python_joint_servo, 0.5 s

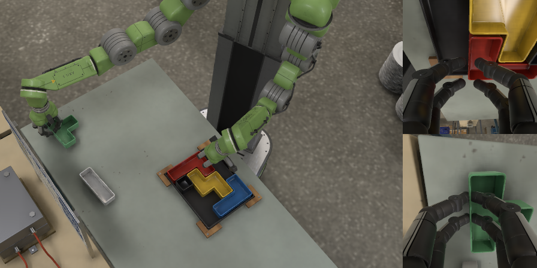R joints 30 41 33 17 143 112 -48, 590 -488 907, -1 0 -100, -95 32 1, 0, tips 18 -5 146, 18 7 146, -18 7 145, -18 -5 145. L joints -7 -23 58 80 133 158 -77, 412 70 922, -9 -33 -94, 91 -41 6, 11, tips 18 14 146, 18 -14 146, -18 -14 147, -18 14 146. Torso joints 744. Base. Camera 1211 336 2512, -47 -18 -86, -47 88 7
right.servo_j([0.518, 0.709, 0.582, 0.301, 2.503, 1.953, -0.830])
right.gripper.move(0.000)
right.move_thumb(0.018, -0.005, 0.146)
right.move_index(0.018, 0.007, 0.146)
right.move_middle(-0.018, 0.007, 0.145)
right.move_ring(-0.018, -0.005, 0.145)
left.servo_j([-0.124, -0.394, 1.017, 1.395, 2.322, 2.763, -1.342])
left.gripper.move(0.011)
left.move_thumb(0.018, 0.014, 0.146)
left.move_index(0.018, -0.014, 0.146)
left.move_middle(-0.018, -0.014, 0.147)
left.move_ring(-0.018, 0.014, 0.146)
torso.move(0.744)
base.move(0.000, 0.000, 0.000)

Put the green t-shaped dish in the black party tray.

right.servo_j([0.395, 0.479, 0.864, 0.419, 2.337, 2.241, -0.859])
right.gripper.move(0.001)
right.move_thumb(0.018, 0.022, 0.128)
right.move_index(0.018, -0.033, 0.117)
right.move_middle(-0.018, -0.030, 0.118)
right.move_ring(-0.018, 0.030, 0.118)
left.servo_j([-0.015, -0.421, 1.230, 1.291, 2.118, 2.824, -1.386])
left.gripper.move(0.013)
left.move_thumb(0.018, 0.015, 0.147)
